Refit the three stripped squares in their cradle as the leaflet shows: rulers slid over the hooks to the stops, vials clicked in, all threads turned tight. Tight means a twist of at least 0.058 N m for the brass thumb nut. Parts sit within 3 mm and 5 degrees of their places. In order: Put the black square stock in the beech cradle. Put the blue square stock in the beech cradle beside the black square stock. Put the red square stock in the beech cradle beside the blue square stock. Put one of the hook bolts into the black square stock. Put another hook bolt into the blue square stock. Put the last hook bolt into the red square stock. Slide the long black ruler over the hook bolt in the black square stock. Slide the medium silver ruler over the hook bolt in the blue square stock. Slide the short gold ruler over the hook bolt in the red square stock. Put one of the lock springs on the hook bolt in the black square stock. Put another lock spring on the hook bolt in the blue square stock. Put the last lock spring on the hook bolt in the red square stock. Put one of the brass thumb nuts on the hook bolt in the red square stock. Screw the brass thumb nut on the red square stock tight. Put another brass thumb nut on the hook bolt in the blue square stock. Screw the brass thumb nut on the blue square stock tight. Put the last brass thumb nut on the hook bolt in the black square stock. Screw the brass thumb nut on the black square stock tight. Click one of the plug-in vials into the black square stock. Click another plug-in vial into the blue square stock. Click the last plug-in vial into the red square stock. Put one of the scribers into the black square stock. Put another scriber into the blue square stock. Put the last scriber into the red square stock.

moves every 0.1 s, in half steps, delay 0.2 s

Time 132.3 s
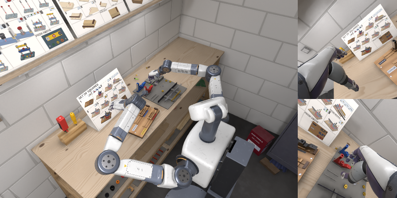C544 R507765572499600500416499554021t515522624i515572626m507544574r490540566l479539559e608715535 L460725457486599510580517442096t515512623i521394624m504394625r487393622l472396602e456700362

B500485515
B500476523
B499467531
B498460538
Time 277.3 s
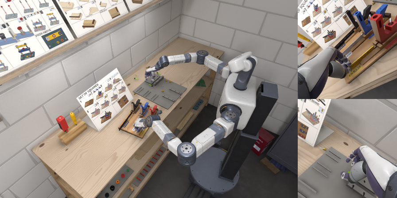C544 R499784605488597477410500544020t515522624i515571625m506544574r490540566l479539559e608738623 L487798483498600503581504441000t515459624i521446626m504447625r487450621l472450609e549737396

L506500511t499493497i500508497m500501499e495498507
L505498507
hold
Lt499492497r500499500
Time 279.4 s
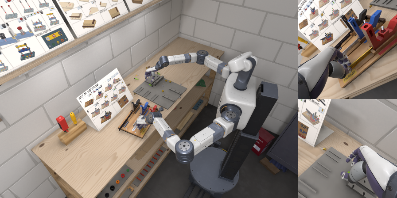C544 R499784605488597477410500544020t515522624i515571625m506544574r490540566l479539559e608738623 L490797489498600503581503441000t515459624i521445625m504447624r488447621l472450609e547737399

hold
hold
L504500509
L509502518
L512502523
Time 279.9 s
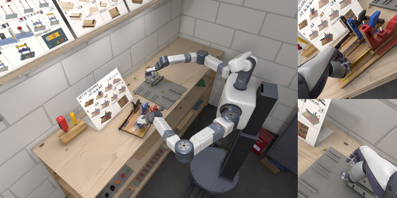C544 R499784605488597477410500544020t515522624i515571625m506544574r490540566l479539559e608738623 L490797489498600503581503441000t514460624i521445625m504447624r488447621l472450609e546737399

L512502525
L514502531
L519502538
L522500543t500492497
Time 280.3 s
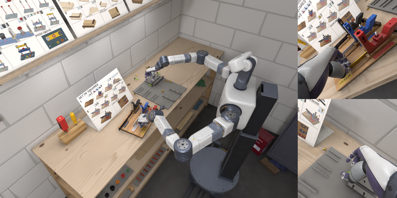C544 R499784605488597477410500544020t515522624i515571625m506544574r490540566l479539559e608738623 L492798494498600503581503441000t514460624i521446625m504447624r488447621l472450609e545738402

L522500543t500490496m500502499
L516500532t500489496i500509497
L510500520t500489496m501503499
L506500513i500510496
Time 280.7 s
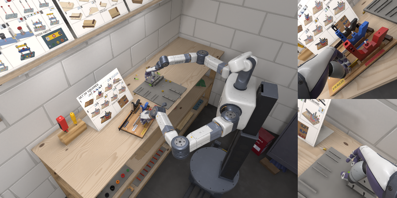C544 R499784605488597477410500544020t515522624i515571625m506544574r490540566l479539559e608738623 L496798502498600503581503441000t515459624i521445626m504447624r488447621l472450609e542739407

L506500511t500492497i499507497m500502499
Lt500497499i499502499m499500500
Lt500501500i500499500m499499500r500499500l500499500
Lt500503500i500497500m500496500r500496500l500496500
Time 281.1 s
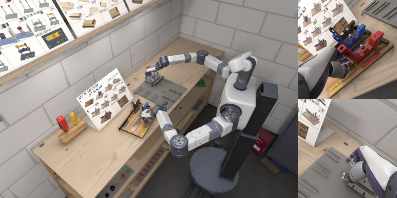C544 R499784605488597477410500544020t515522624i515571625m506544574r490540566l479539559e608738623 L497798504498600503581503441000t515459624i521445626m504447624r488447621l472450609e541739409

L500500500t500505500i500495500m500495500r500494500l500495500
Lt500507500i500493499m500493500r500493501l500487500
Li500496500m500495501l500490500
hold
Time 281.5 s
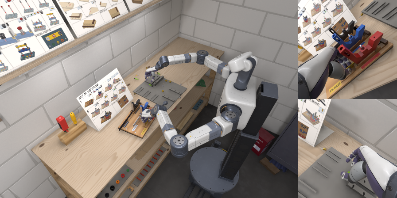C544 R499784605488597477410500544020t515522624i515571625m506544574r490540566l479539559e608738623 L497798504498600503581503441009t515465624i521440625m503441624r488441621l472443609e541739409

L498500498
L492500486e503492493
L487500473
L482498466r500499500
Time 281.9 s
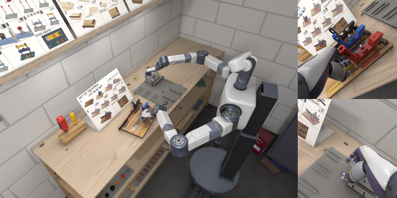C544 R499784605488597477410500544020t515522624i515571625m506544574r490540566l479539559e608738623 L497798503498600503581503441014t515468624i521438626m504439625r488439622l472436609e541739408

L484500466
L490500478
hold
hold
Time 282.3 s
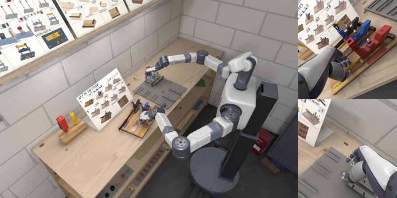C544 R499784605488597477410500544020t515522624i515571625m506544574r490540566l479539559e608738623 L494798497498600503581503441014t515468624i521438626m504439625r488438622l472436609e543738404

Lt500496500i500506500m500505500r500505500l500506500
hold
Li500506500m500505500r500505500l501506500
Lt500497501i500506500m500505500r500505500l501506500
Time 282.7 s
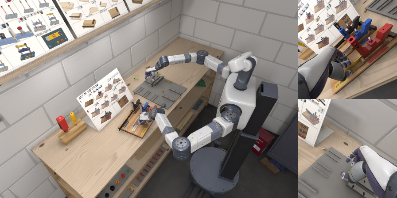C544 R499784605488597477410500544020t515522624i515571625m506544574r490540566l479539559e608738623 L494798497498600503581503441008t515465624i521442626m504442625r488441622l472441609e543738404

Lt500497501i500506500m500505500r500505500
Lt500496500i500502499m500505500r500505500
Lt500495500i500502499m500501500r500505500l500502500
L505502507t500493498i499507498m501501499r500506500l500505500
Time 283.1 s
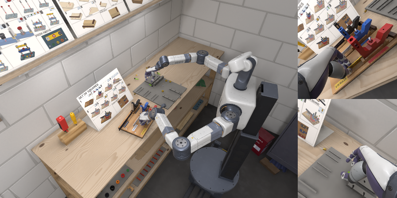C544 R499784605488597477410500544020t515522624i515571625m506544574r490540566l479539559e608738623 L494798497498600503581503441000t515462625i521446627m503448626r488447622l473447609e543738404

L509502516t501488495i499509497m501502498
L514502525t502485493i499510496m501503498
L514500525t502486494
L512500521i499511496
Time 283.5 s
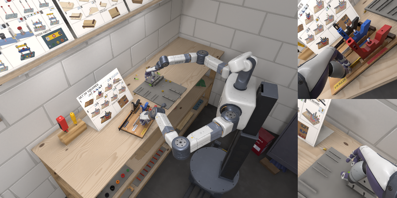C544 R499784605488597477410500544020t515522624i515571625m506544574r490540566l479539559e608738623 L495798500498600503581503441000t515460624i521447626m504449625r488453622l472451610e542738406

L509500516
L506500511
L506500511
hold
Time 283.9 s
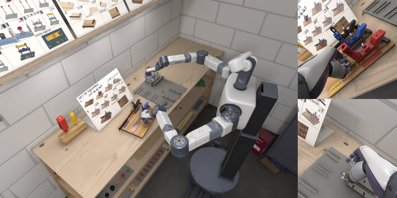C544 R499784605488597477410500544020t515522624i515571625m506544574r490540566l479539559e608738623 L497798503498600503581503441000t515460624i521447626m505448625r488453622l473452609e541739408

hold
hold
Lt501493498i500506498m500502499
Lt499500500i500501500m500501500
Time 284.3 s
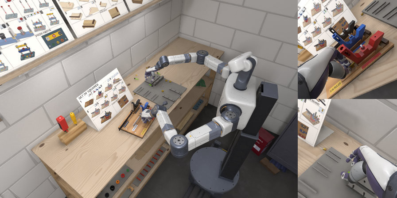C544 R499784605488597477410500544020t515522624i515571625m506544574r490540566l479539559e608738623 L497798504498600503581503441000t515460624i521447626m505448625r488453622l473452609e541739408

Lt500502500i500498500m500498500r500498500l500498500
Lt500504500i500493501m500495500r500495500l500495500
Lt501509500i500488500m500488501r500481502l499489500
Li500487500m500490500r500486500l499487501
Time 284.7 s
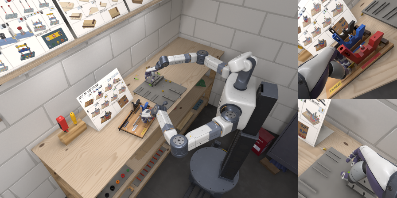C544 R499784605488597477410500544020t515522624i515571625m506544574r490540566l479539559e608738623 L497798504498600503581503441003t515463624i521444627m505446625r488451622l473449609e541739409

Lt500504500i500496498m500494500r500490499l500492500
Li500501499r500498499l501493500
Li500503499
hold
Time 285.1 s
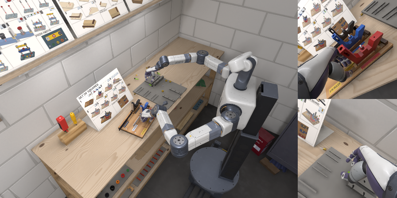C544 R499784605488597477410500544020t515522624i515571625m506544574r490540566l479539559e608738623 L498798504498600503581503441019t515470624i521435626m505437625r488436622l472437610e541739409

L500494500
L500488500m499500500
L500474500
L500460500e501478494
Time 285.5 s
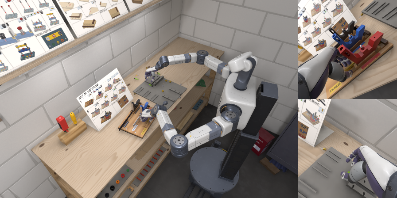C544 R499784605488597477410500544020t515522624i515571625m506544574r490540566l479539559e608738623 L497797504498600503581503441018t515469624i521436625m504437625r488436622l473434610e541739408

L500460500e501478496
L500476500e501484496
L500492500
L500500500
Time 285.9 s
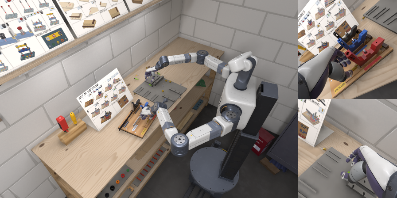C544 R499784605488597477410500544020t515522624i515571625m506544574r490540566l479539559e608738623 L497790504498600503581504441018t515469624i521436625m504437625r488436622l473434610e541735408

hold
L501500496
L496494479502500500500
L490488455
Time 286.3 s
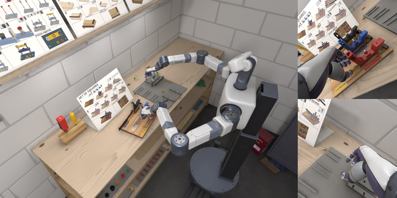C544 R499784605488597477410500544020t515522624i515571625m506544574r490540566l479539559e608738623 L498790504498600503581503441018t515469624i521436625m504437625r488436622l473434610e541735408

L484484426504502503500
L485486406503502505500
L503492401504504509500
L526496417506504511500
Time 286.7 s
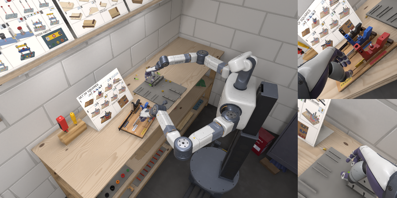C544 R499784605488597477410500544020t515522624i515571625m506544574r490540566l479539559e608738623 L495788492496600505580506440018t515469624i521436625m504437625r488436622l473434610e548735398

L552500471506504511500
L570504530506504509500
L573510567505504507500e482508519
L561512573503502505500e469510533
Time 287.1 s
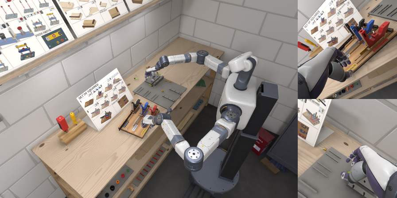C544 R499784605488597477410500544020t515522624i515571625m506544574r490540566l479539559e608738623 L503788484489599509578514439018t515469624i521436625m504437625r488436622l473434610e556736387

L546514558e469506535
L529514538502500502500
L515508517
hold
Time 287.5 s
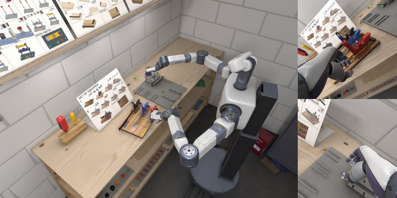C544 R499784605488597477410500544020t515522624i515571625m506544574r490540566l479539559e608738623 L513790496486598511577517438018t515469624i521436625m504437625r488436622l473434610e551737393

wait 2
R500496500 L500496500
R500482500e500478500 L500484500e500482500
R500462500e500458500 L500464500e500464500
R500446500e500444500 L500448500e500448500
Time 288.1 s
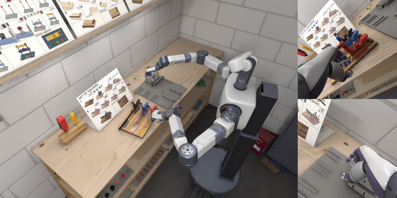C544 R499784605488597477410500544020t515522624i515571625m506544574r490540566l479539559e608737623 L513790497486598511577518438018t515469624i521436625m504437625r488436622l473434610e551737394

R502444500e500446500 L502444500e500448500
R500446500e500448500 L500446500e500448500
R500456500e500452500 L500456500e500452500
R500472500e500468500 L500474500e500470498
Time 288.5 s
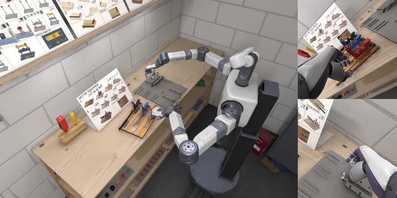C544 R499774605488597477410500544020t515522624i515571625m506544574r490540566l479539559e608727623 L513780497486598511577518438018t515469624i521436625m504437625r488436622l473434610e551727394

R500490500 L500490500e500488498
Le500500498
hold
hold
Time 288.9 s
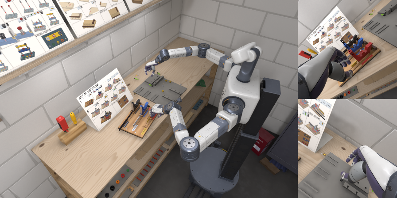C544 R499769605488597477410500544020t515522624i515571625m506544574r490540566l479539559e608723623 L514775496486598511577518438018t515469624i521436625m504437625r488436622l473434610e551723394

hold
hold
Rt500497501i500505501
Rt500486502i500516502
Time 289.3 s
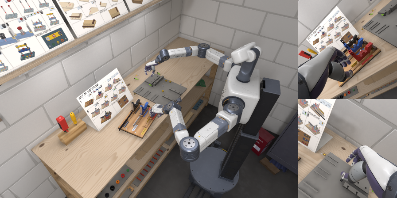C544 R499769605488597477410500544020t515522624i515571625m506544574r490540566l479539559e608723623 L513775497486598511577518438018t515469624i521436625m504437625r488436622l473434610e551723394

Rt500475501i500525501
Rt500472498i500524498
Rt500480497i500517497
hold
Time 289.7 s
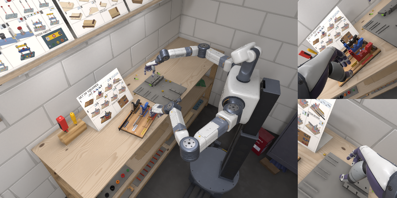C544 R499769605488597477410500544051t515502626i515593627m506544574r490540566l479539559e608723623 L513775497486598511577518438018t515469624i521436625m504437625r488436622l473434610e551723394

hold
hold
hold
hold
hold
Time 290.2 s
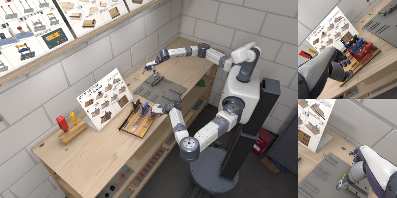C544 R499769605488597477410500544071t515488623i515605624m506544574r490540566l479539559e608723623 L513775497486598511577518438018t515469624i521436625m504437625r488436622l473434610e551723394

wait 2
R518496491504488499500t500514501i500486501
R538496481509474496500t500516500i500483498
R561502471515458495500t500513498i500486495
R576516464519448496500t500509492i501486483
R585528459521444496500t500512485i501489486
R587534458521442496500t501510486i502490491e552502526
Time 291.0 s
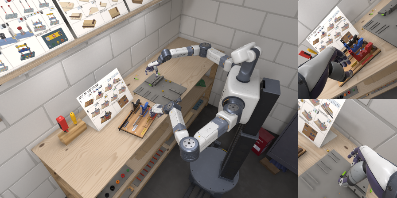C544 R507769601495598483403499526045t515505623i515586620m506544574r490540566l479539559e615723627 L513775497486598511577518438018t515469624i521436625m504437625r488436622l473434610e551723394

R586536457521442498500t501511491i501491498e554504525
R587538458522442500500t501511496i501494499e555506523
R587540458522444504500t501506498i501494499e555506521
R589542458521444506500
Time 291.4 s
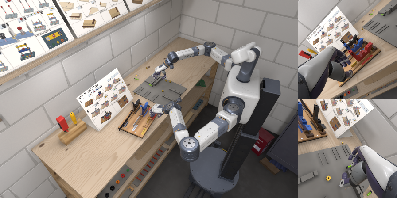C544 R524775594500600497401499488023t516519607i517571608m506544574r490540566l479539559e625724632 L513775497486598511577518438018t515469624i521436625m504437625r488436622l473434610e551723394

R587544458519444508500
R587548460519444508500i500499500
R587550460517444509500
R587552462516444511500t500503500
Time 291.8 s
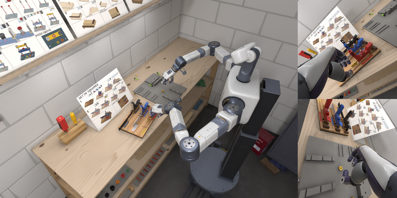C544 R541784586494599511412500452017t517523606i518567607m506544574r490540566l479539559e636726635 L513775497486598511577518438018t515469624i521436625m504437625r488436622l473434610e551723394

R584552463514448513500t500504500
R575552468512454512500t500501500i500498500m500500499
R555546476508466510500t500502500i500500501m500499500
R533536486505478507500i500498500m500500499
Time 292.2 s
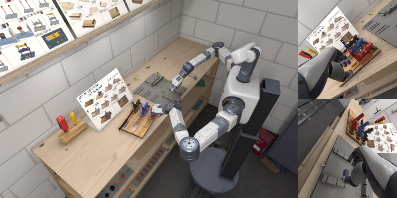C544 R557794579480597517435500424014t517526606i517567607m506544574r490540566l479539559e646728637 L513775497486598511577518438018t515469624i521436625m504437625r488436622l473434610e551723394

R515522495502488502500t500501500i500501500m500500501
hold
hold
hold
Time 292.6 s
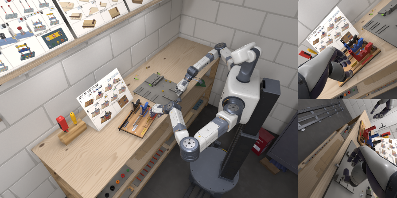C544 R563800576474595517447500415012t517528606i518566608m506543574r490540566l479539559e649730637 L513775497486598511577518438018t515469624i521436625m504437625r488436622l473434610e551723394

R502510498508498514500
R505520497515496527500
R507528495520494536500
R505528497520494536500
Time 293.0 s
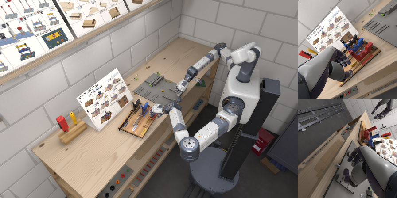C544 R563801576469593519448500415013t517527606i518567608m506543575r490540566l479539559e651731637 L513775497486598511577518438018t515469624i521436625m504437625r488436622l473434610e551723394

R505528497520492536500
R505528497520492534500
R505522497514494525500
R502516498
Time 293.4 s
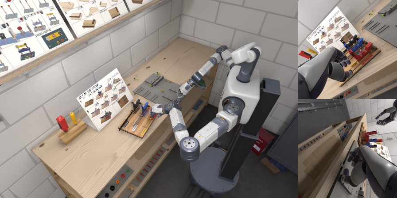C544 R563806576447580529451499413013t517527606i518567608m506543575r490540566l479539559e657739635 L513775497486598511577518438018t515469624i521436625m504437625r488436622l473434610e551723394

R498512502
R498512500
R500508500
hold
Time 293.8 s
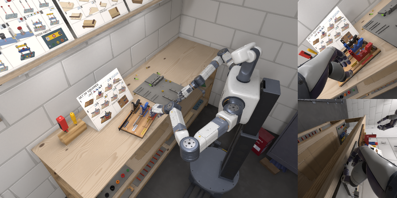C544 R563809576441574531453499412013t517527606i518567608m506543575r490540566l479539559e658742634 L513775497486598511577518438018t515469624i521436625m504437625r488436622l473434610e551723394

hold
Rt500505501i500495500
hold
Ri500495500
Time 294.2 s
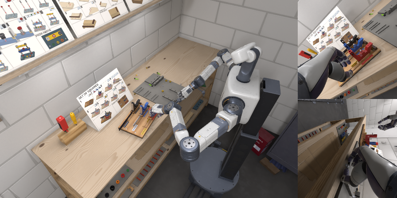C544 R563809576441574531453499412011t517528606i517566608m506543575r490540566l479539559e658742634 L513775497486598511577518438018t515469624i521436625m504437625r488436622l473434610e551723394

Ri501495500
Ri501495500
Rt501502500i501495500
Rt500503500i500495500
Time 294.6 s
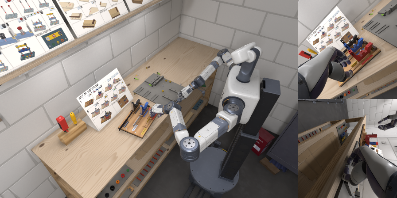C544 R563809576441574531453499412004t517532607i518559608m506543575r490540566l479539559e658742634 L513775497486598511577518438018t515469624i521436625m504437625r488436622l473434610e551723394

Rt500504500i500495500
Rt500499499i500499499
Rt501501498i501497498m500500498r500500499l500501499
Rt501503497i501497497m500500497r500500497l500500498
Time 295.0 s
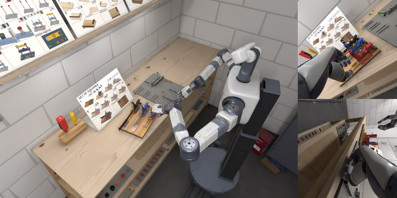C544 R563809576441574531453499412001t517534607i518556609m506543575r490540566l479539559e658742634 L513775496486598511577518438018t515469624i521436625m504437625r488436622l473434610e551723394

R500502500i501496498m500500497l501500497
R500500500t500504499m500500497r500500497l501500497
R500494500t500503499m500500497r500500497
R500486500m500500497r500500497l500500498
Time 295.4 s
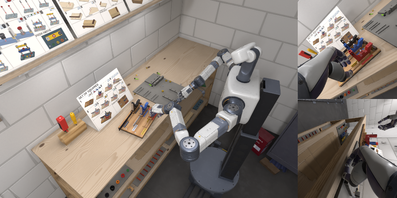C544 R563809576441574531453499412000t518534606i519556607m506543571r490540563l479539556e658742634 L513775497486598511577518438018t515469624i521436625m504437625r488436622l473434610e551723394

R500474500t500502499i500498499m500500497l500501498
R500466500r500501499l500501499
R500474500l500501500
R500488500r499501500
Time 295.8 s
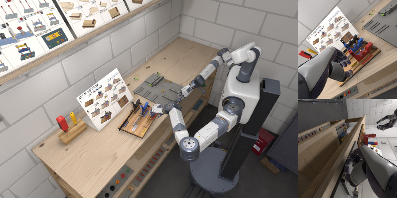C544 R563805576441574531453499412000t517534606i519556608m506543567r491540560l479540554e658740635 L513775497486598511577518438018t515469624i521436625m504437625r488436622l473434610e551723394

Rm500500501
hold
hold
R484480499495506493500
R466460498489514482500e452476505
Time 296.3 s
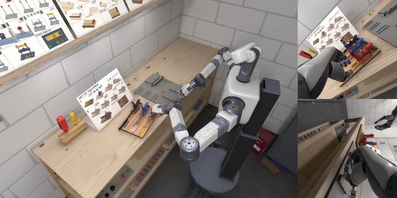C544 R563804576441574531453499412000t517534606i519556608m506543568r490541560l479540554e658739635 L513775497486598511577518438018t515469624i521436625m504437625r488436622l473434610e551723394

R440444495481522470500
R422442493475530461500
R412444493469534458500
R412448493465534457500
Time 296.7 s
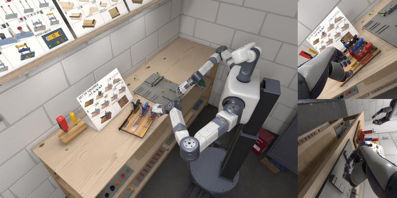C544 R556796575455584530444499417000t517534606i519556608m506543568r490541560l479540554e645734636 L513775497486598511577518438018t515469624i521436625m504437625r488436622l473434610e551723394

R413452496461534460500
R411454495458536462500
R411460495456536465500
R411466495455536467500
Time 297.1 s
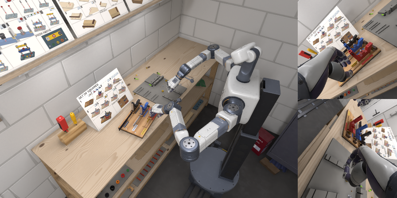C544 R540787574486598515426499433000t517534606i519556608m506543568r490541560l479540554e627730632 L513775497486598511577518438018t515469624i521436625m504437625r488436622l473434610e551723394

R417476498455534471500
R423484500458532476500
R443498499467524483500e458512474
R462508499478518490500
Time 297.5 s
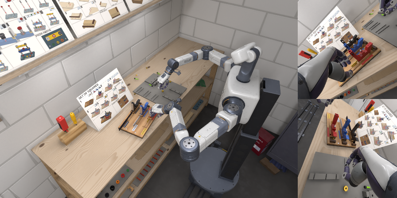C544 R524781572508599485412500452000t517534606i519556608m506543568r490541560l479540554e614732625 L513775497486598511577518438018t515469624i521436625m504437625r488436622l473434610e551723394

R482510501
R494504501496504499500
hold
hold
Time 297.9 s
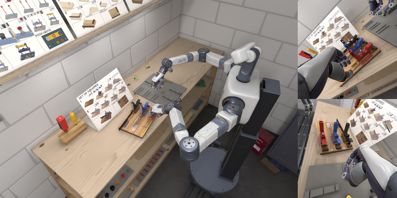C544 R517782571512595471408500461000t517534606i519556608m506543568r490541560l479540554e610733623 L513775497486598511577518438018t515469624i521436625m504437625r488436622l473434610e551723394

hold
B501504500
B504514500
B508529500
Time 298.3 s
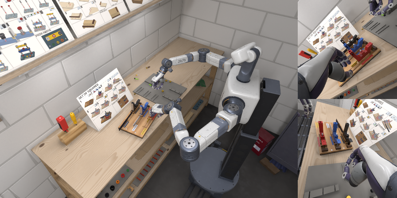C544 R517782571512595471408500461000t517534606i519556608m506543568r490541560l479540554e610733623 L513775496486598511577518438018t515469624i521436625m504437625r488436622l473434610e550723393

B512544500
B514553500
B515557499
B515555499
